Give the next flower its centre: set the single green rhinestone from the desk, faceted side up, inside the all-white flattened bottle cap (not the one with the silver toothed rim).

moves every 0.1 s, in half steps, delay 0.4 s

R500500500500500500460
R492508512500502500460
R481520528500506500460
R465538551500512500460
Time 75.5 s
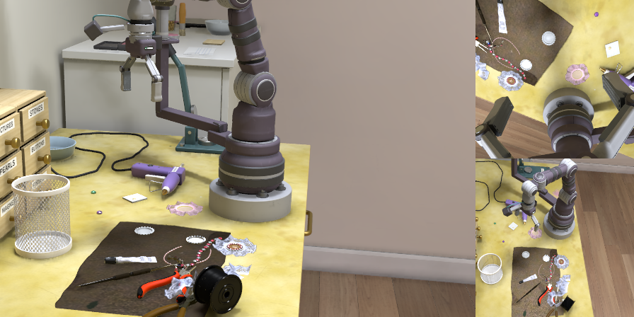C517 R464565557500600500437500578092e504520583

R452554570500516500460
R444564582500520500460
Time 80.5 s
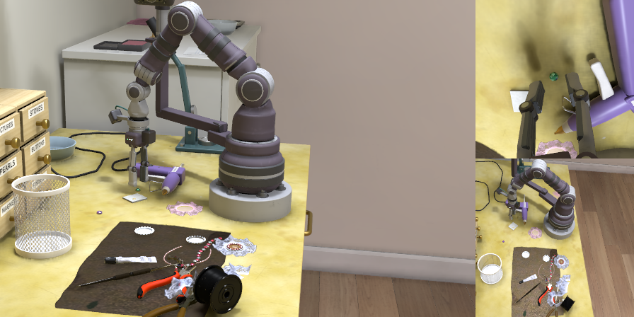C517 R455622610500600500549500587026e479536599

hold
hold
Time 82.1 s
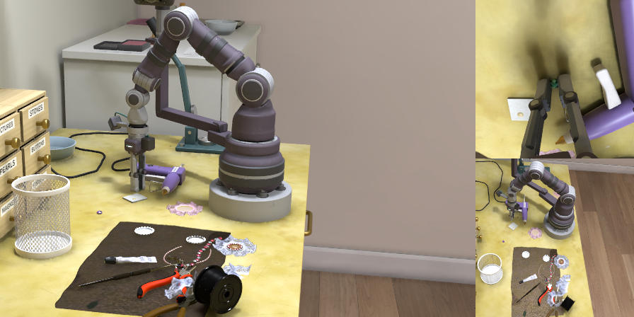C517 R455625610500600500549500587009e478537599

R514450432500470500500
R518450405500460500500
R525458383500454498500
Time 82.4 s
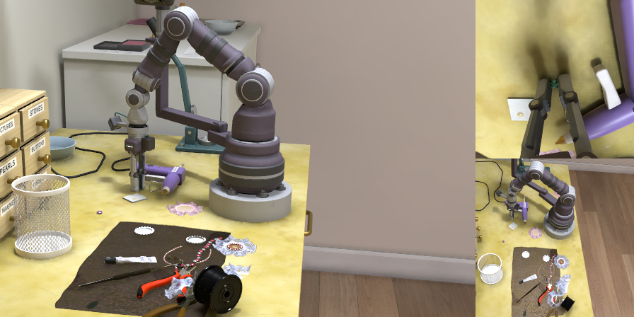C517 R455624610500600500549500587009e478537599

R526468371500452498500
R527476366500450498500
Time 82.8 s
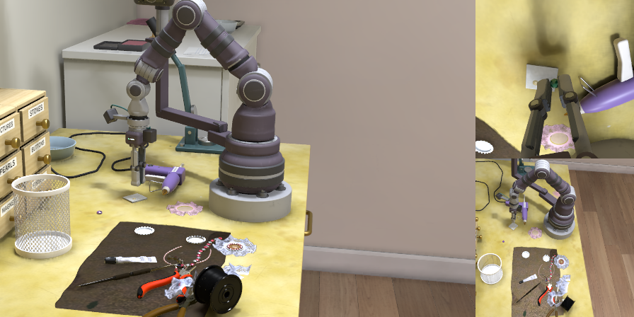C517 R457617597500600500531500595009e484530592

R529494364500452500500
R525500375498456500500
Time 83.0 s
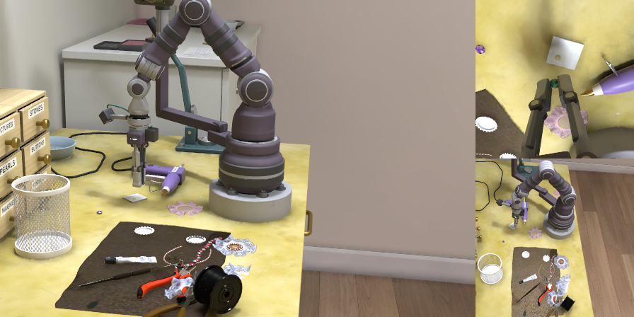C517 R459615586500600500518500598009e487528588

R522506394498462498500
R517512419498470498500
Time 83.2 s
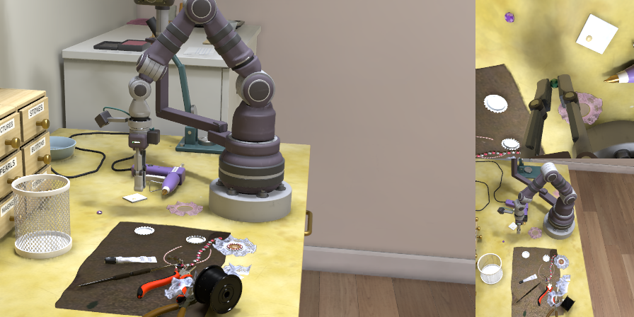C517 R461613576500600501505499600009e488527584

R511516443498478500500
R508512466
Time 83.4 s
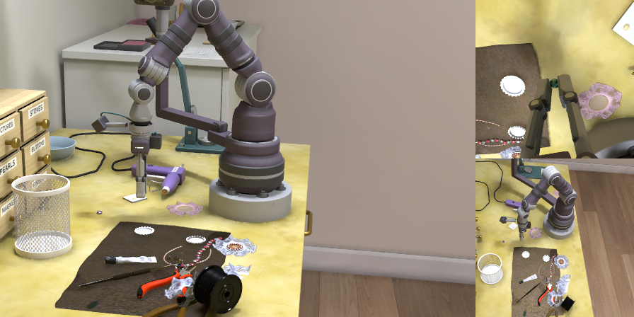C517 R464613565500600501492499600009e489528580

R503508483500494500500
hold
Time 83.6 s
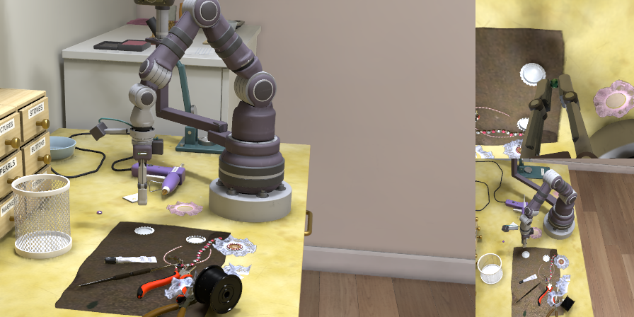C517 R465614558500600500483500598009e489530576

hold
hold
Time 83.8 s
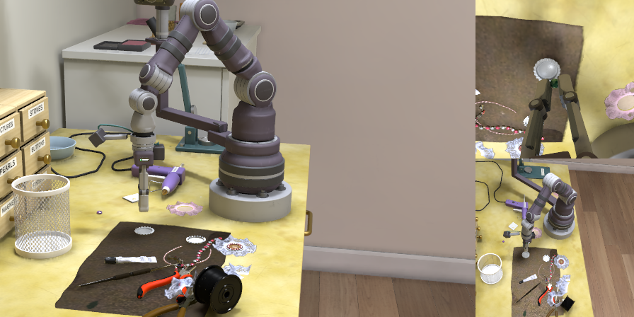C517 R466615554500600500478500598009e488531574

hold
R502514500
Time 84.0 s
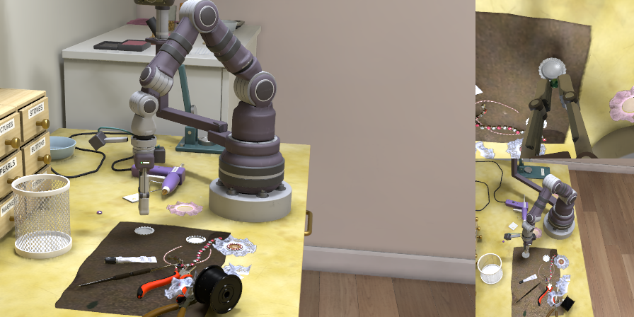C517 R466615554500600500477500597009e488531574

R502530498
R502542498
R500542498
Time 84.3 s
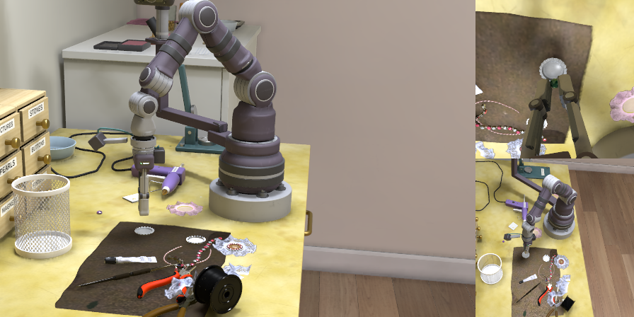C517 R466616554500600500477500597009e488531574

R500534500
R500522500
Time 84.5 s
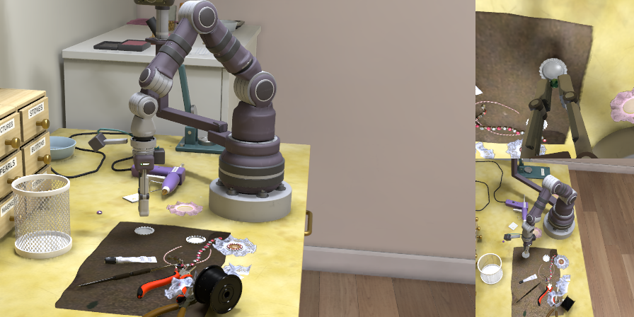C517 R466617553500600500477500597009e487532573

hold
R500506500500500500507
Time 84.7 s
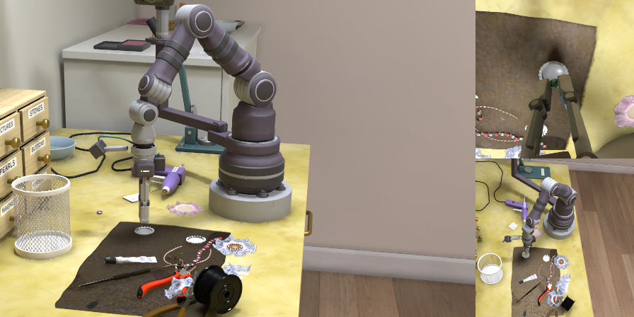C517 R466621553500600500477500597009e486534572

R500502500
hold
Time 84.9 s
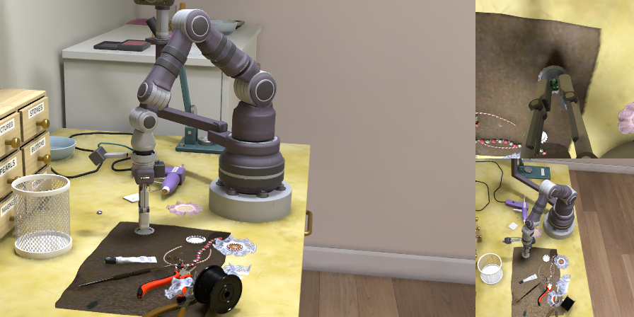C517 R466623553500600500477500597009e485536571

hold
hold
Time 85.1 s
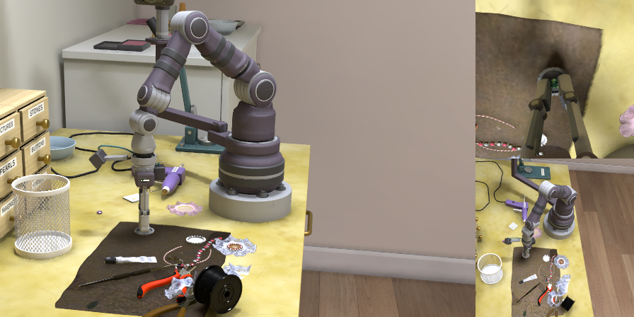C517 R466624553500600500477500597009e484536571

hold
hold
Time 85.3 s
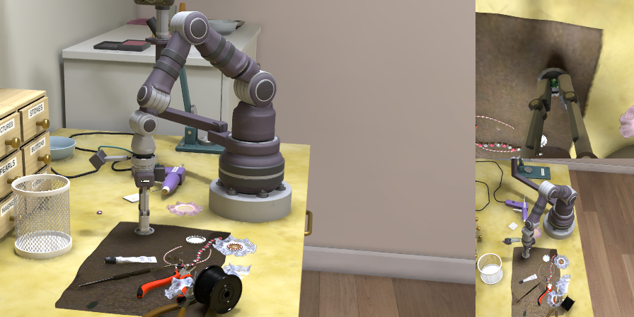C517 R466624553500600500477500597014e484536571

hold
R500474500
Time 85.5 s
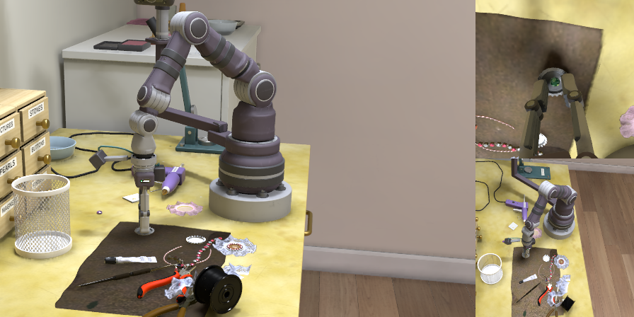C517 R466624553500600500477500597016e484536571

R500446500500500500524
R500424500
R500416500
R500426500
R500440500
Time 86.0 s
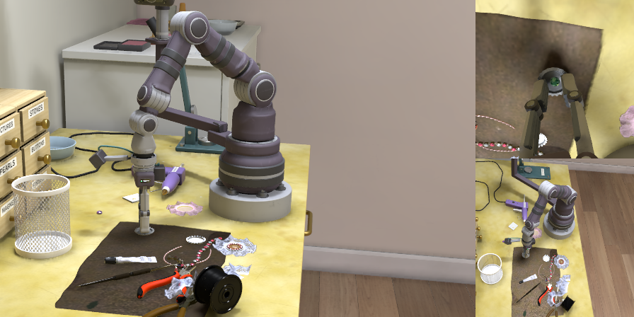C517 R466622553500600500477500597016e486534572

R502464500
R500480500
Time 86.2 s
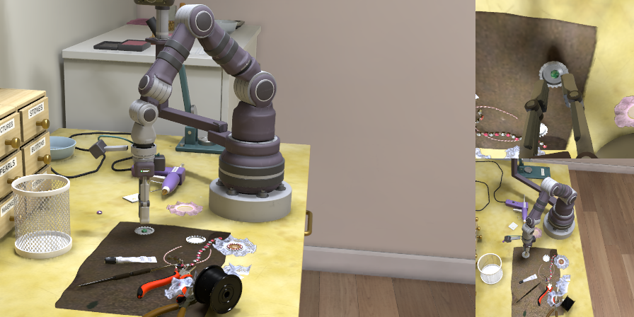C517 R466616553500600500477500597018e489530574

hold
R500498500
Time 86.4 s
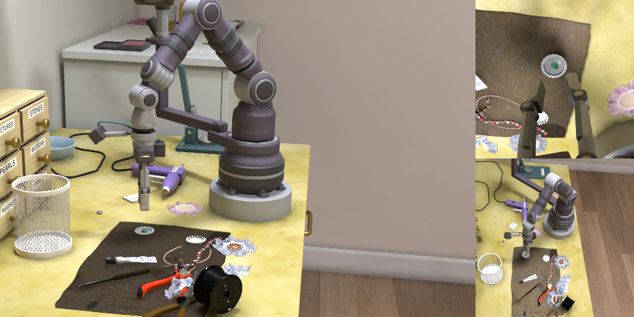C517 R466610553500600500477500597032e491528576

hold
hold
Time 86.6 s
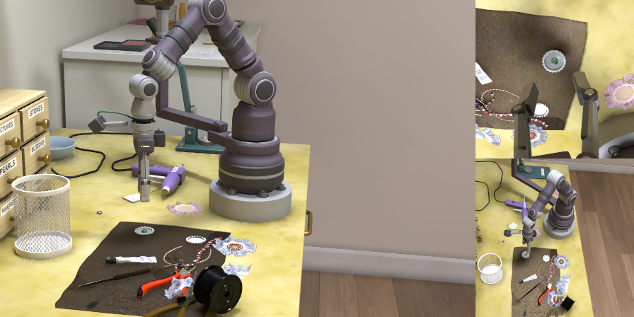C517 R466607553500600500477500597040e492527577

hold
hold
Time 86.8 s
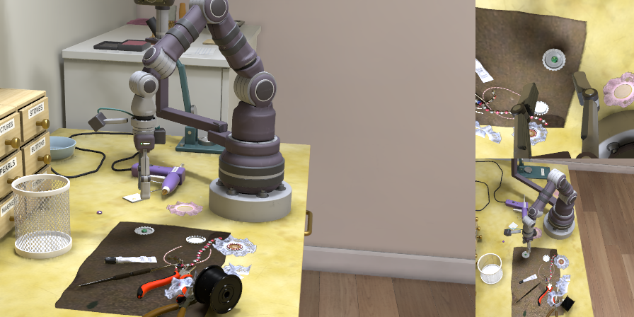C517 R466606553500600500477500597040e493527577

hold
hold
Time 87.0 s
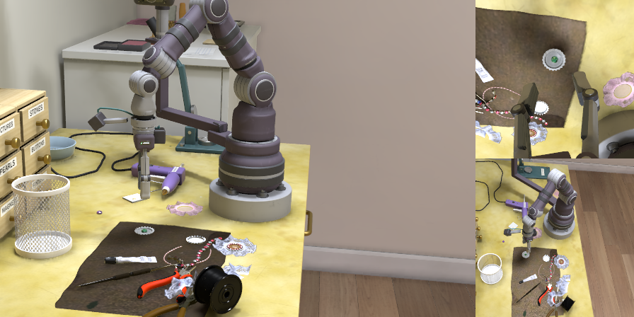C517 R466606553500600500477500597040e493527577

hold
hold
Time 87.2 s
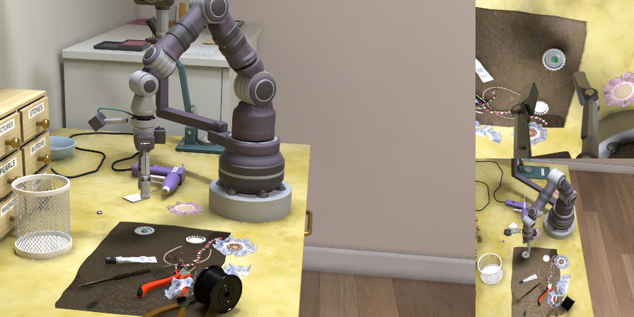C517 R466606553500600500477500597040e493527577

hold
hold
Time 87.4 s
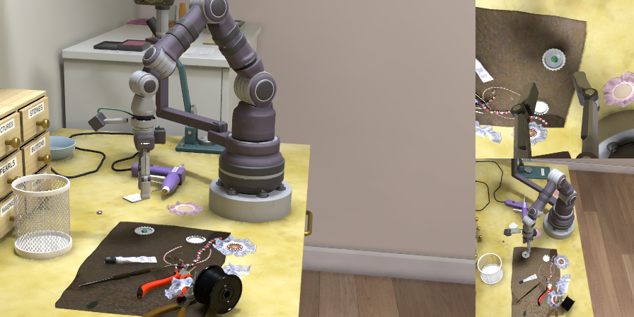C517 R466606553500600500477500597040e493527577

hold
hold
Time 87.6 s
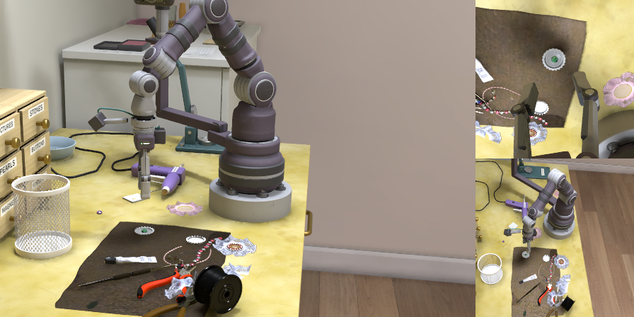C517 R466606553500600500477500597040e493527577

done
